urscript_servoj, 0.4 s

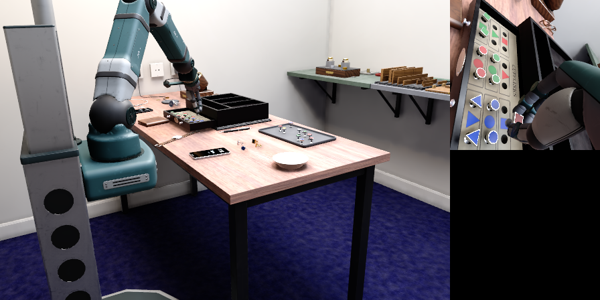R joints -48 28 102 9 -16, 464 462 83, 19 -5 -98, 48 88 5, 7, tips 15 34 124, 21 59 126, 4 52 124. Torso joints 469. Base. Camera -80 -1011 419, 39 87 -31, 91 -42 -3
servoj([-0.8443, 0.4908, 1.7790, 0.1553, -0.2848])
rq_move(238)
set_thumb([0.015, 0.034, 0.124])
set_index([0.021, 0.059, 0.126])
set_middle([0.004, 0.052, 0.124])
set_torso([0.469])
set_base([0.000, 0.000, 0.0000])

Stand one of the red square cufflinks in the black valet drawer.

servoj([-0.9429, 0.6862, 1.4488, 0.2785, -0.2772])
rq_move(255)
set_thumb([0.016, 0.040, 0.123])
set_index([0.020, 0.052, 0.124])
set_middle([0.004, 0.053, 0.125])
